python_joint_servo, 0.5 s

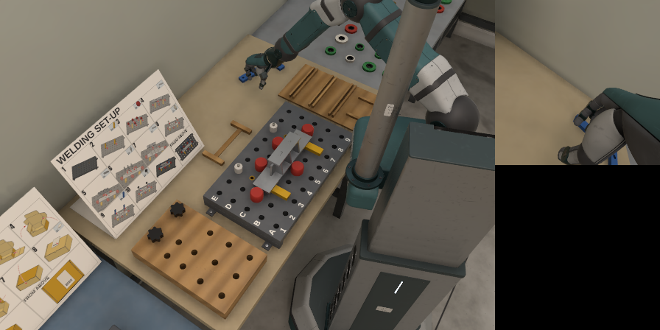R joints -54 57 90 -5 0, 433 530 914, 1 2 -100, 59 80 2, 25, tips 15 19 125, 15 75 125, 6 44 74. Torso joints 759. Base. Camera -756 314 2050, 59 12 -80, 20 -98 0
arm.servo_j([-0.936, 0.988, 1.577, -0.089, 0.003])
arm.gripper.move(0.025)
arm.move_thumb(0.015, 0.019, 0.125)
arm.move_index(0.015, 0.075, 0.125)
arm.move_middle(0.006, 0.044, 0.074)
torso.move(0.759)
base.move(0.000, 0.000, 0.000)

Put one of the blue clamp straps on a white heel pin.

arm.servo_j([-0.938, 0.989, 1.578, -0.091, 0.004])
arm.move_index(0.015, 0.074, 0.125)
base.move(0.042, -0.001, -0.063)
